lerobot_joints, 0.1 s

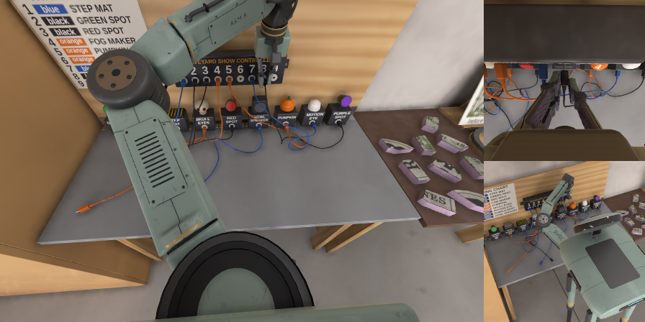R joints -34 110 76 86 -97 -97 -56, 799 -116 233, 25 0 -97, 1 -100 0, 13. Torso joints 621. Base. Head -4 52. Camera 231 -5 543, 61 -4 -79, -7 -100 0
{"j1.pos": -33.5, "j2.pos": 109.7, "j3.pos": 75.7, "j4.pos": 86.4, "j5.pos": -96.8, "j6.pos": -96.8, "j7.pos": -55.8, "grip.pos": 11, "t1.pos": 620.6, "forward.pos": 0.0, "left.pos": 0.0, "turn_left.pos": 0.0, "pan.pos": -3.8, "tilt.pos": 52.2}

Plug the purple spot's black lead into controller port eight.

{"j1.pos": -32.6, "j2.pos": 109.5, "j3.pos": 76.1, "j4.pos": 84.5, "j5.pos": -96.2, "j6.pos": -96.8, "j7.pos": -54.8, "grip.pos": 0, "t1.pos": 620.7, "forward.pos": -0.1, "left.pos": -0.1, "turn_left.pos": 0.0, "pan.pos": -3.7, "tilt.pos": 52.2}
